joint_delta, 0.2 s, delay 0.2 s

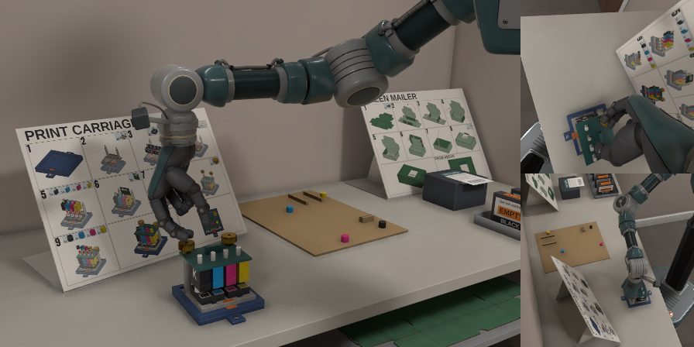R joints 51 17 -66 76 51 -90 47, 505 0 133, -60 -4 -80, 80 4 -60, 32, tips 15 23 124, 24 70 125, 7 70 125, -10 40 66, -21 39 59. Torso joints 910. Base. Camera 53 692 445, 42 -87 -26, -90 -44 1

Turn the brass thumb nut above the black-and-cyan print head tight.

R556486412473561545019499t500500500i500500500m500500500r500500500l500500499 B500500500
